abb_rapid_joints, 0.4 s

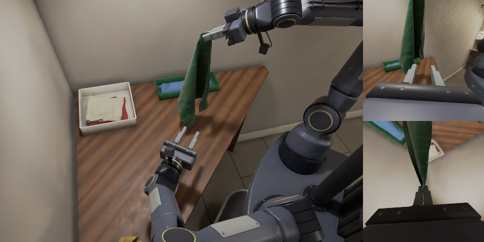R joints 12 -5 44 104 -43 41 -143, 477 -113 446, 82 13 -56, -16 99 0, 2. L joints 42 52 36 112 54 54 -147, 429 47 175, 8 -100 0, -100 -8 0, 36. Torso joints 460. Base. Camera 225 520 889, 28 -55 -78, -87 -50 4
T_ROB_R: MoveAbsJ [12.3,-5.4,43.9,104.1,-43.1,40.6,-142.9], vmax, fine, tool0;
T_ROB_R: g_MoveTo 1.8;
T_ROB_L: MoveAbsJ [42.2,51.7,35.6,112.1,54.5,54.2,-146.8], vmax, fine, tool0;
T_ROB_L: g_MoveTo 36.2;
Set_torso [460.3];
Set_base [0.0,0.0,0.0];

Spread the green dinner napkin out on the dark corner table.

T_ROB_R: g_MoveTo 3.4;
